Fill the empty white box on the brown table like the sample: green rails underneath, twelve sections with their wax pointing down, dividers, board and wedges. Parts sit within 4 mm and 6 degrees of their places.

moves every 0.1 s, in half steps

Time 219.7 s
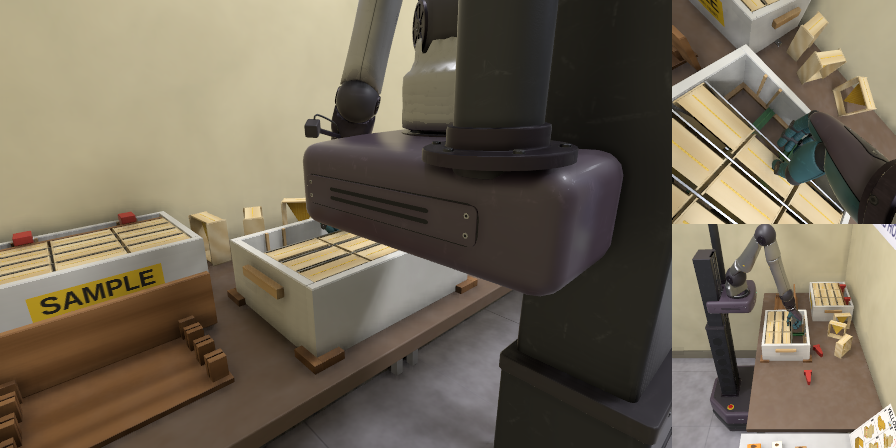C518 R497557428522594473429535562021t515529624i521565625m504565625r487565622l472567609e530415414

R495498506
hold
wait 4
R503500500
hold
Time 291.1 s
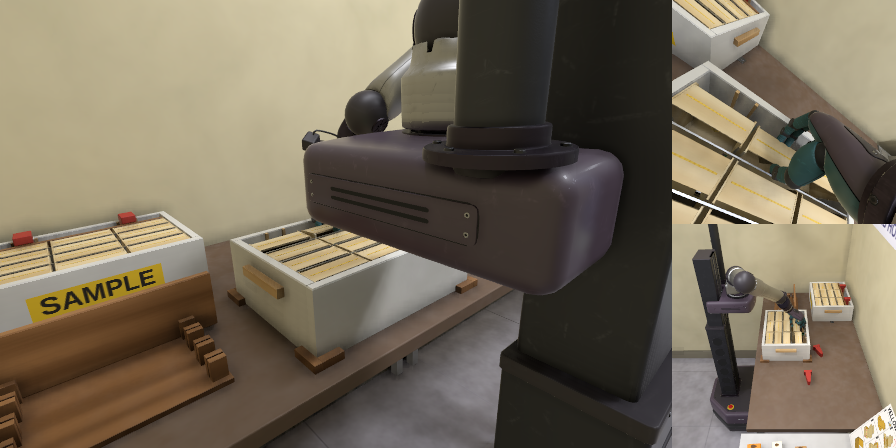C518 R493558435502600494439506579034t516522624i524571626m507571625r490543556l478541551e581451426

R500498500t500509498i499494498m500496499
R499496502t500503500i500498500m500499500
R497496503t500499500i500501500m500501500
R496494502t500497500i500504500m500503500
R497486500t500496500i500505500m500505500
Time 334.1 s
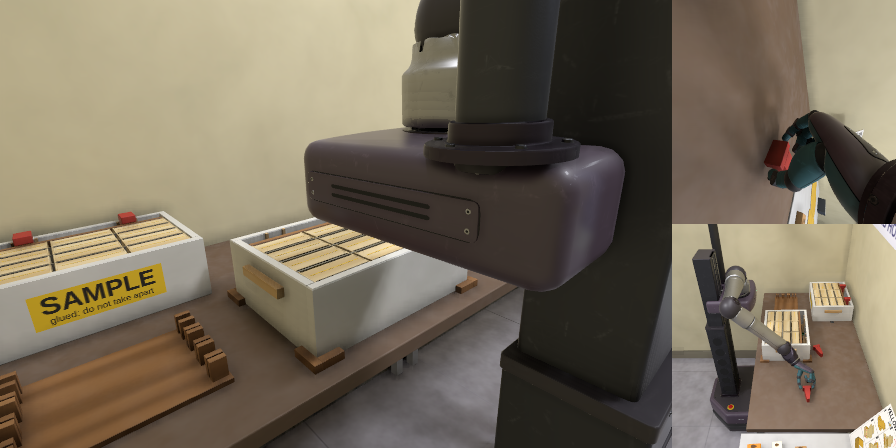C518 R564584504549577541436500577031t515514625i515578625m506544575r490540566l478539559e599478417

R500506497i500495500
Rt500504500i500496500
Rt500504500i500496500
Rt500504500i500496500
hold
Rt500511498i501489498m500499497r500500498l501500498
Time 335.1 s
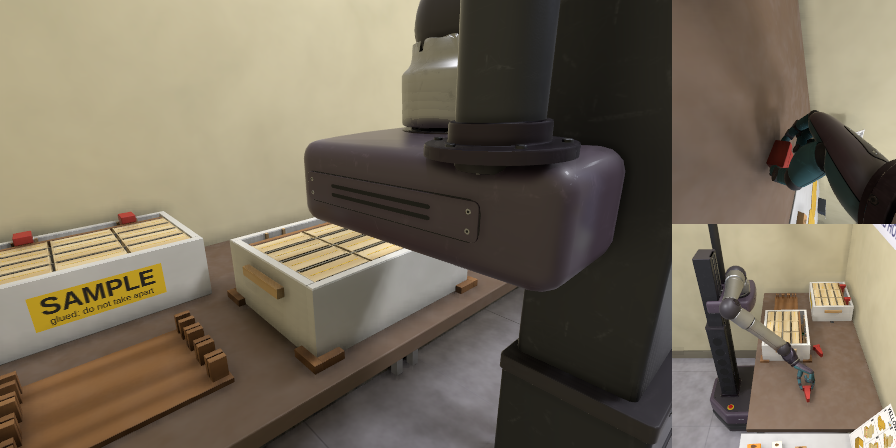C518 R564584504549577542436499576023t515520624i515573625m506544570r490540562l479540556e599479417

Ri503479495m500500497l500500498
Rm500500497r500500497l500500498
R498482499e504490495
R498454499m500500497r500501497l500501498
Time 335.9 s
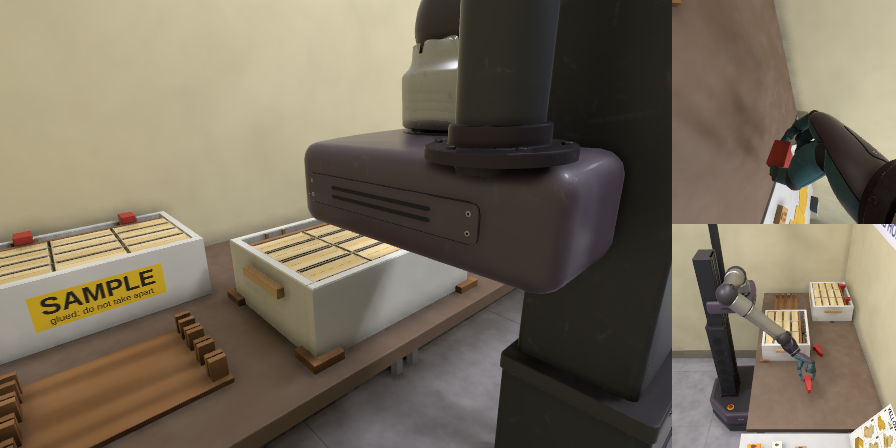C518 R564563504549577542435499576023t515520624i516573625m506544564r490541557l478541552e598462415

R475340486t502520495m500501499r500501499l500501499e450342470
R453346478e434344467
R427368466496506507500e421362472
R397398454490520521500r499501499e411384481
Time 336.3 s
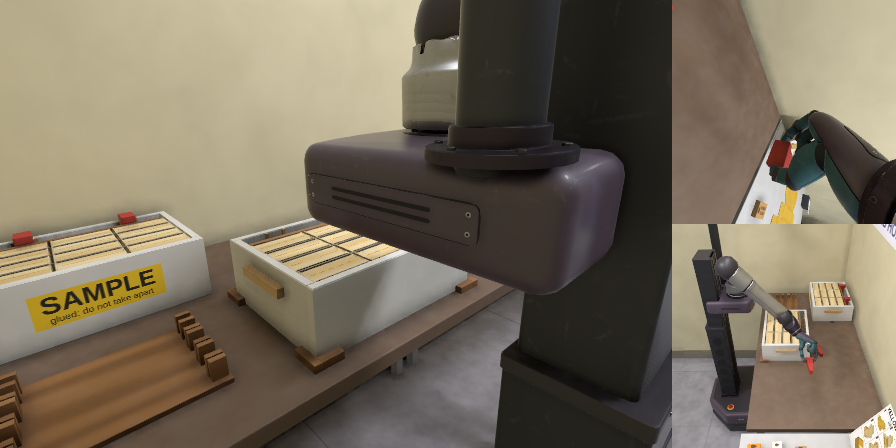C518 R556538500547578540437498578024t515520624i516573625m506545563r490542556l478542551e588436409

R380434444485532532500e413412494
R368464439482542542500e425442504
R369482435479546545500e441466510
R373492433479548548500e456482515
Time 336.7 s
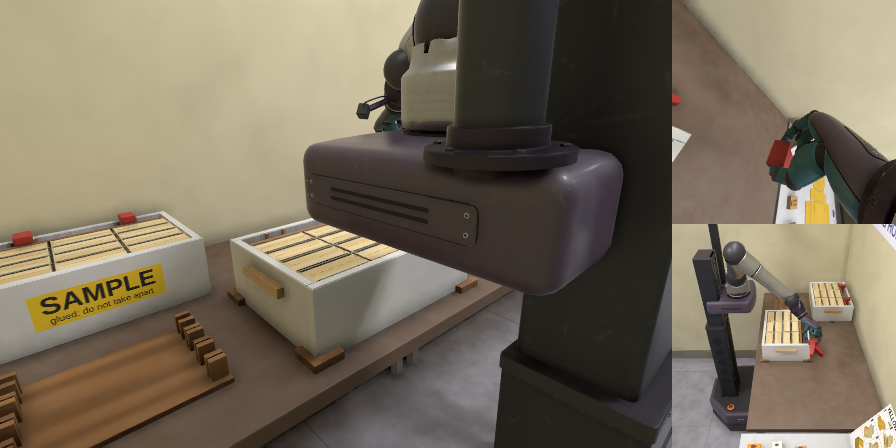C518 R533532490534592521459494591024t515520624i516573625m506545563r490543556l478542551e575424409

R375496427478548550500e466490515
R375496421478548550500e472498518
R374498413478536547500e483502514
R377498404478518544500e494506510
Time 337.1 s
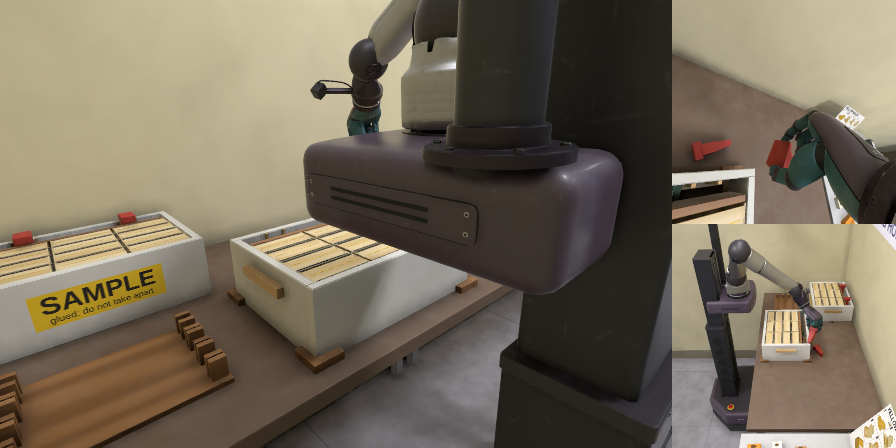C518 R510532476509600504484497599024t515520624i516573625m506545563r490543556l478542551e570423412

R383498399478496544500e513512503
R392498399478474547500e533520499
R402498400478462550500e548530496
R412500400480454551500e554540499
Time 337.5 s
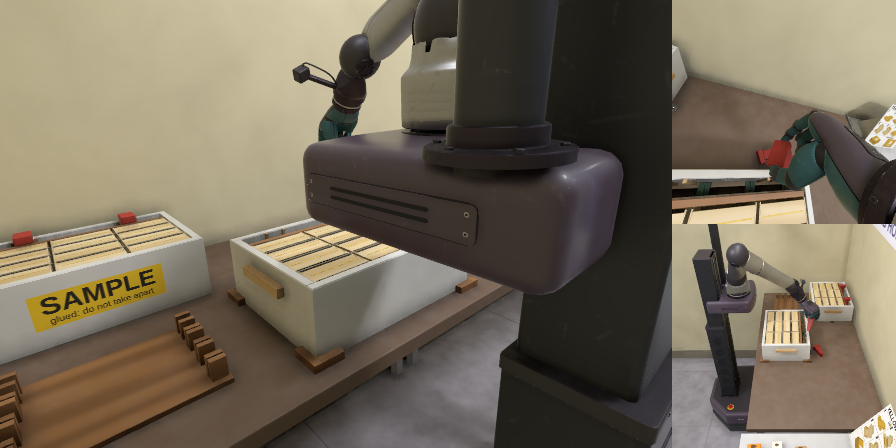C518 R490532458482598490471504595024t515520624i516573625m506545563r490543556l478542551e574426412

R417500397480452551500e550548506
R417500394478452553500e540554518
R415502390479456548500
R415504390484464539500
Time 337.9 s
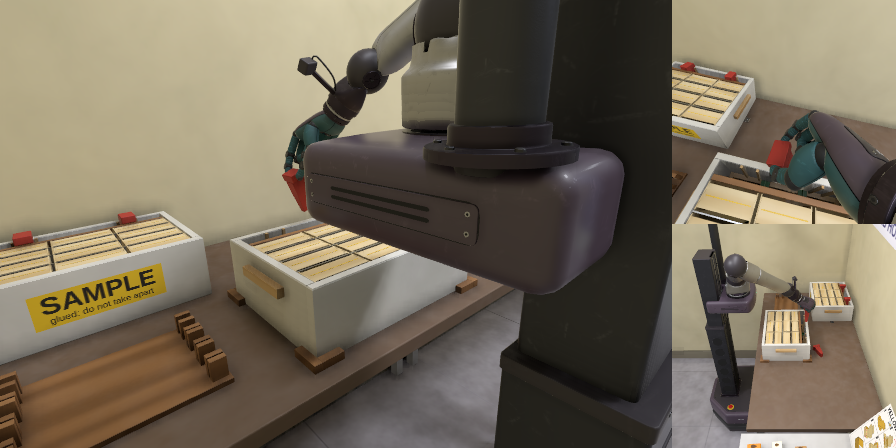C518 R474532440460587471445503584024t515520624i516573625m506545563r490543556l478542551e581435415

R423510402489474528500
R441516425
R462516452e522612535
R483510474500500503500e514572517
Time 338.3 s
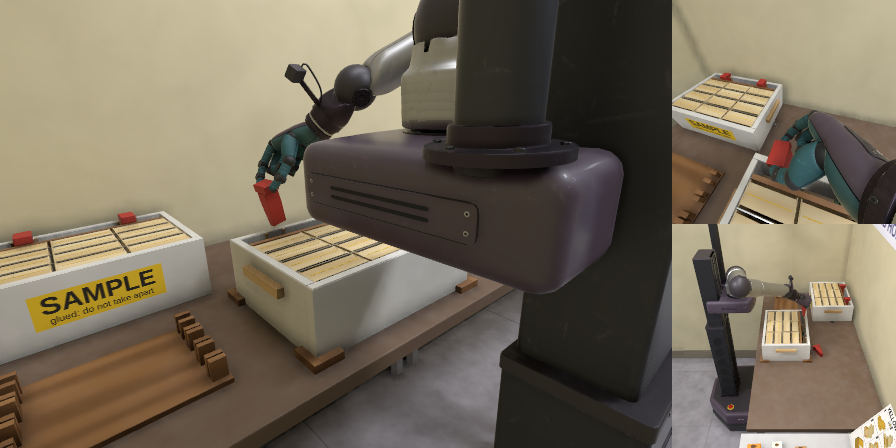C518 R464534427455582464438501579024t515520624i516573625m506545563r490543556l478542551e586455423

hold
hold
hold
hold
R498508499501502498500
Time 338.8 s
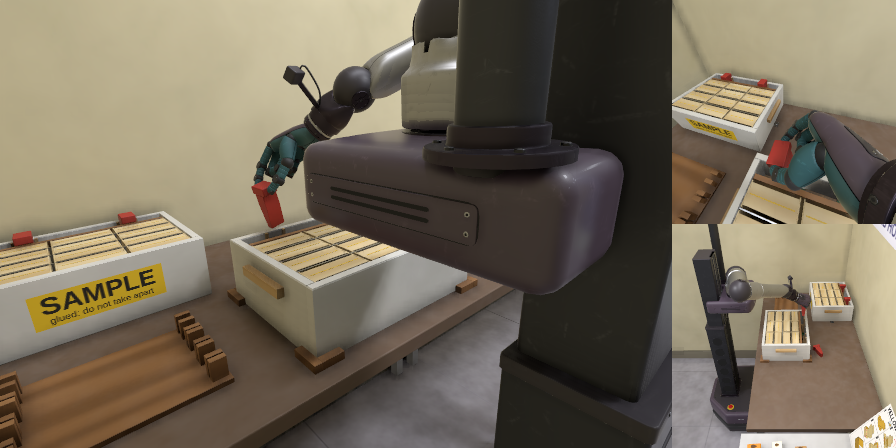C518 R464535427455582465439500579024t515520624i516573625m506545563r490543556l478542551e587459424

R497516500504504495500t503520496
R497520500
R498516499
R498510496
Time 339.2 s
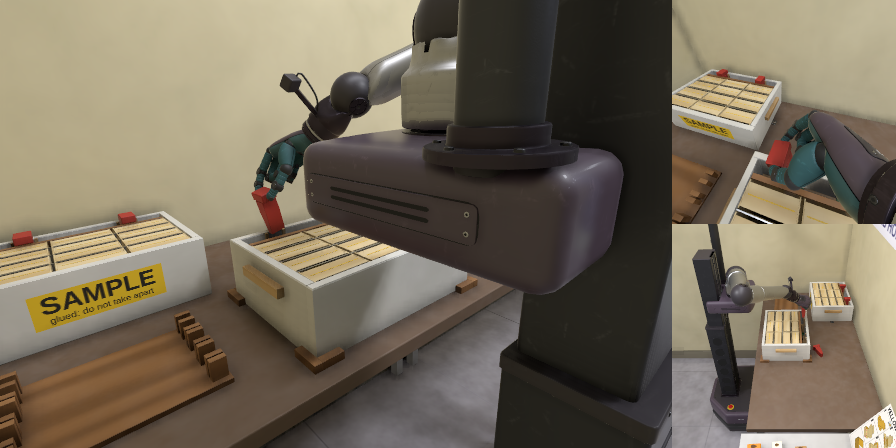C518 R464538427456583467440500580024t517519624i516572625m506545563r490543556l478542551e587464425

R495504493
hold
R494500495
R500502497499500504500
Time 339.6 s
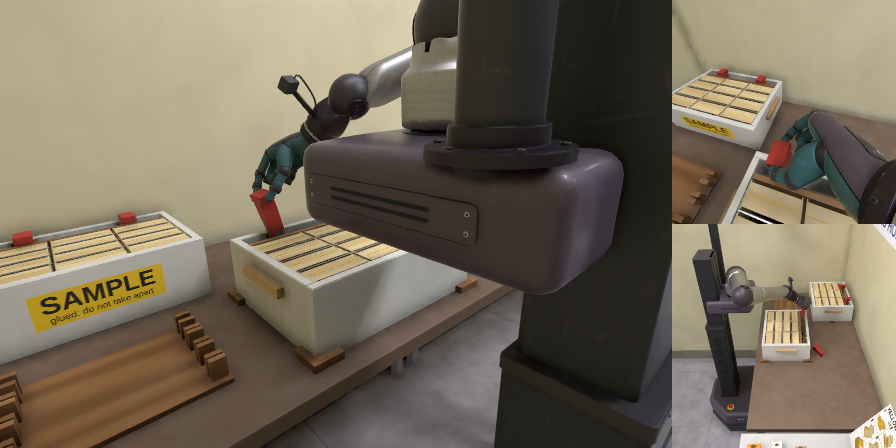C518 R463539426456583467440500580024t517519624i516572625m506545563r490543556l478542551e587466426

R504504501496500507500
R513510506491500513500
R518516510486500517500
R522524511482500521500
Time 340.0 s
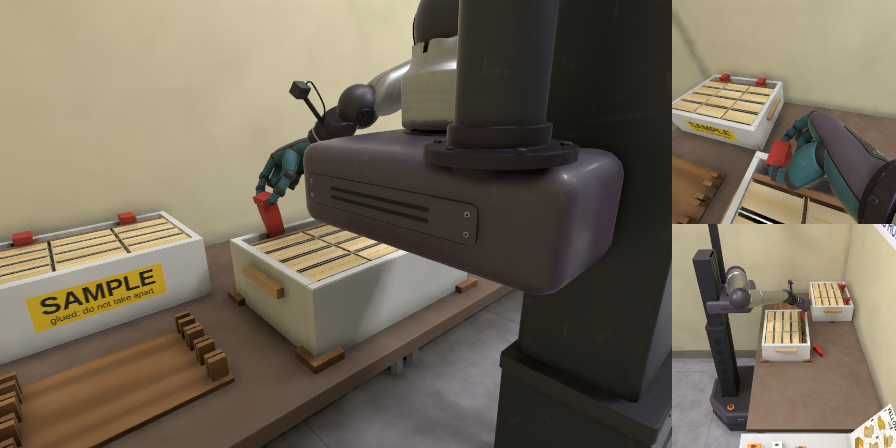C518 R464540427449577462440500580024t517519624i516572625m506545563r490543556l478542551e590468424

R522530511482500521500
R522536508485500521500
R519542506488500516500t500521495
R513544500491500511500
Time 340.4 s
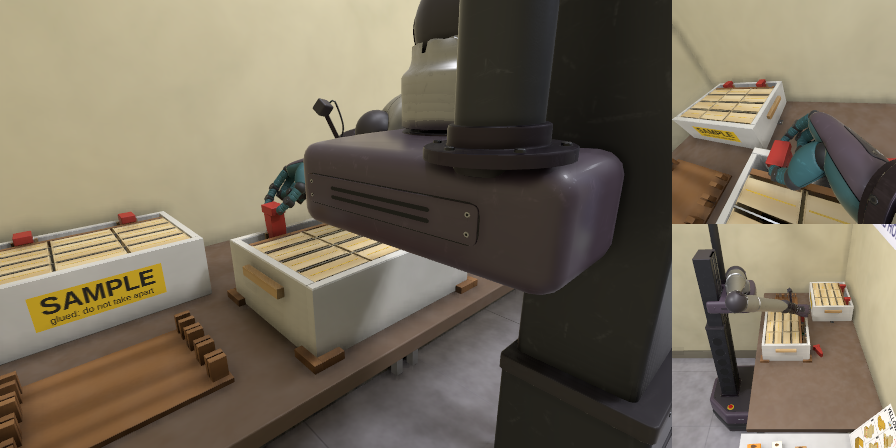C518 R468546429441567455440500580024t516520624i516572625m506545563r490543556l478542551e593471422

R507542498
R503540497
R501536498
R501528498
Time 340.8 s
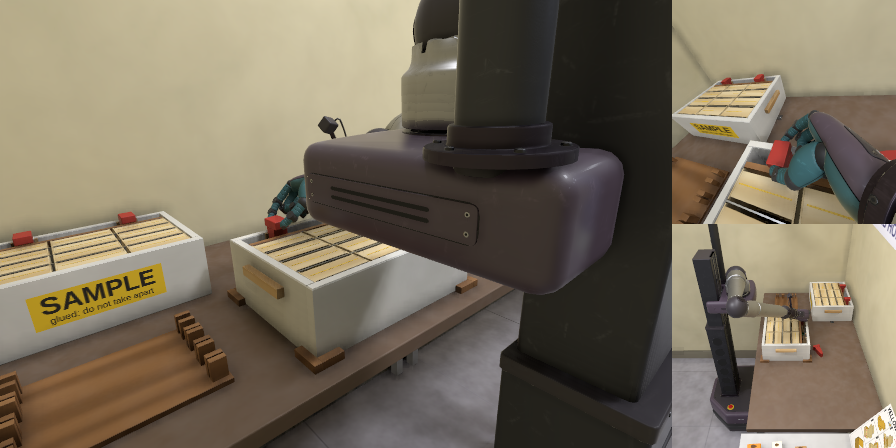C518 R468553429440566454440501580024t515520624i516572625m506545563r490543556l478542551e594478422

R500520497
R501514498
hold
R501504498
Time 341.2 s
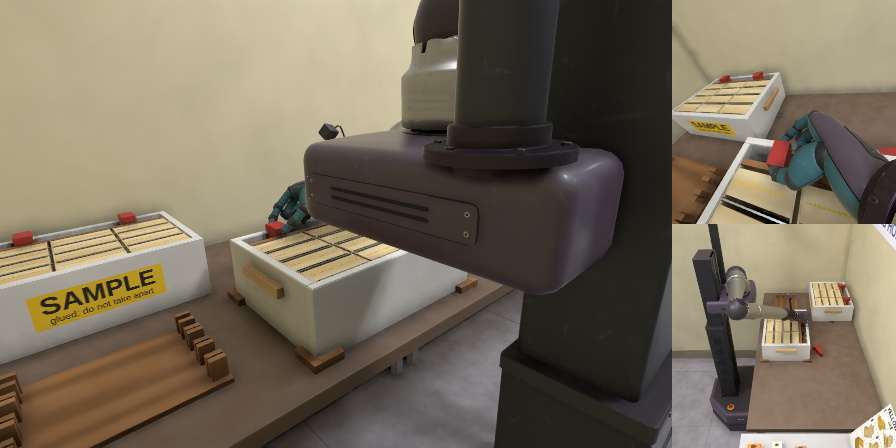C518 R468556429440566454440501580024t515520624i516572625m506545563r490543556l478542551e594481422

hold
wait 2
Rt502516497i501484496
R498498499t500505499i500495499
Rt500499500i500501500
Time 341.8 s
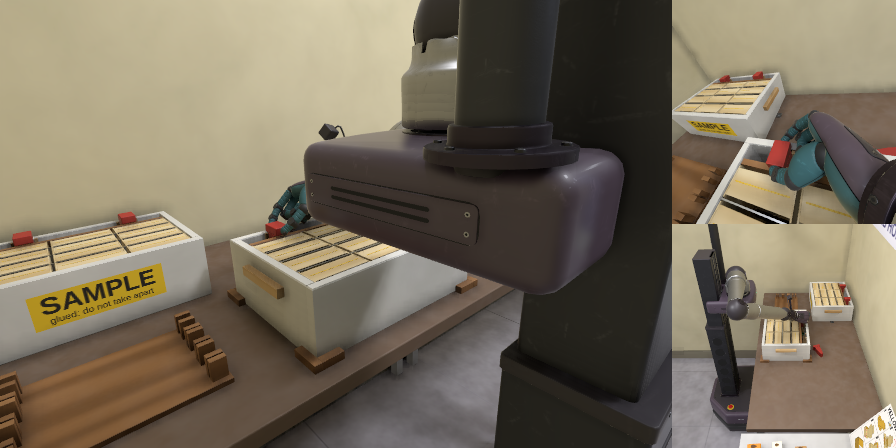C518 R468556429440566454440501580025t516519624i516573625m506545563r490543556l478542551e594481422

Rt500497500i501503500
Rt500495500i501505500
Rt500494500i500507500m500499505r500500503l501498503
Rt500496500i499505500m500499506r500499504l500499503
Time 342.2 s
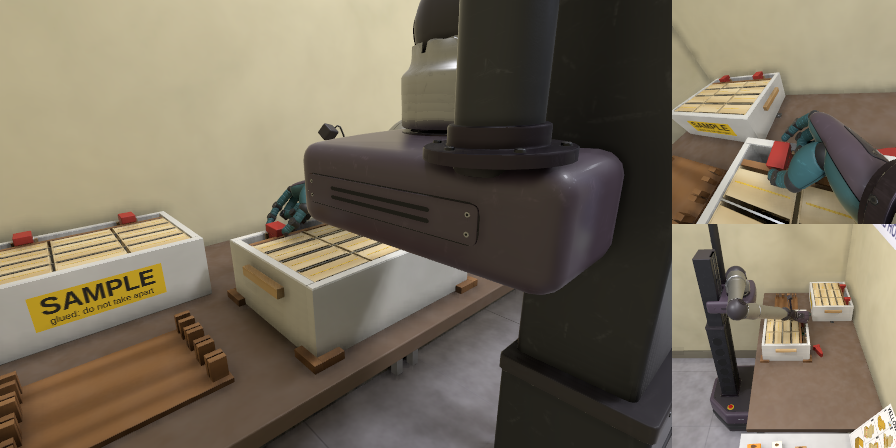C518 R468556429440566454440501580033t515513624i516579625m506544565r490542557l478541552e594481422

Rt500499500i499502500m500500506r500498507l500499504
R505490504t500505500i499497500m500500507r500498508l501498506
R511474518t500512499i500490499m500500504r500499504l501498504
R521466540505498494500t500503500i500498500m500500504r500500503l501499504
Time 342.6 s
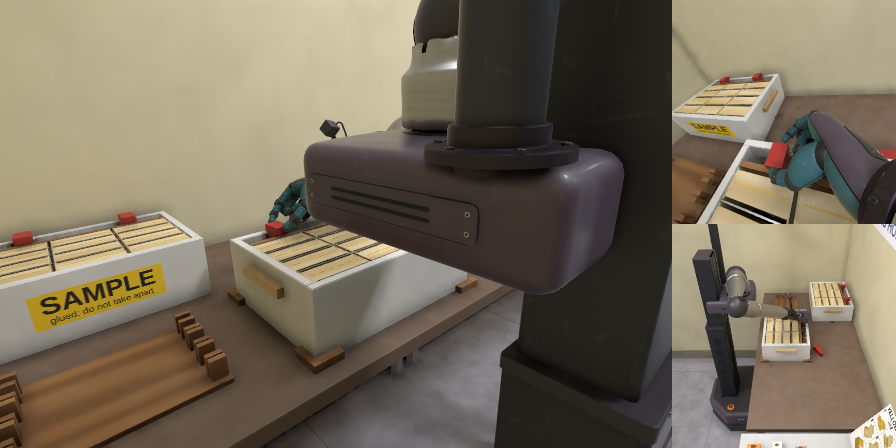C518 R469553431440566454440501580026t516518624i515574625m506544573r490540565l479539558e593478423

R532470564512492484500t500509499i501492499m500499500r500500499l500500501e422332526
R536478581521484473500t500516497i501488498m500500497r500500497l500501498
R535484585527476463500t501519496i502483496m500500497l501500497
R530486579532472456500t500494501i499506501m500500502r500500502l500500501
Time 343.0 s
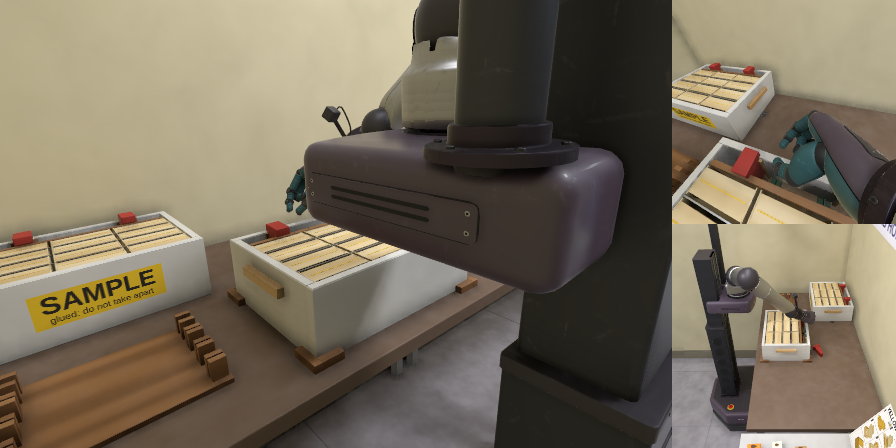C518 R476551444457580458432503574004t516533621i517561622m506544571r490540562l479539557e576448427

R530488573533470452500r500500502l500500502
R528490569535470451500m500500502r500500502l500500502
R529492567535470451500m500500501r500500501
R529498567536470452500l501500501
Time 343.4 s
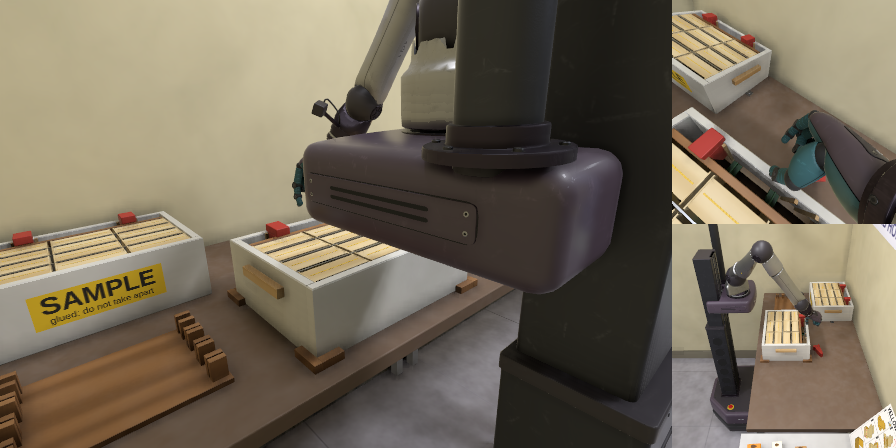C518 R482550456489595471422510562025t515519624i515575625m506543574r490540565l479539559e549427425

R531504571536470452500r500500501
R534522577531474458500
R539548584522482469500
R536578571514490481500
